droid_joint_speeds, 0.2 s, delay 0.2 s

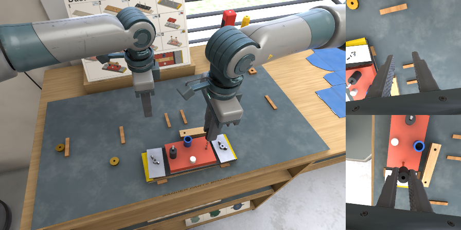R joints 82 25 -87 128 -96 94 15, 433 -56 151, 0 0 -100, 100 -4 0, 20. L joints 89 28 -97 104 87 -83 -18, 579 91 135, 0 -1 -100, 100 -8 0, 36. Torso joints 769. Base. Camera 161 124 632, 59 -16 -79, -26 -96 0

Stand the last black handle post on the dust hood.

[-0.05, 0.00, -0.04, -0.02, -0.07, -0.02, -0.02, 0.92, 0.00, 0.00, 0.00, 0.00, 0.00, 0.00, 0.00, 0.72, 0.000, 0.000, 0.000, 0.00]
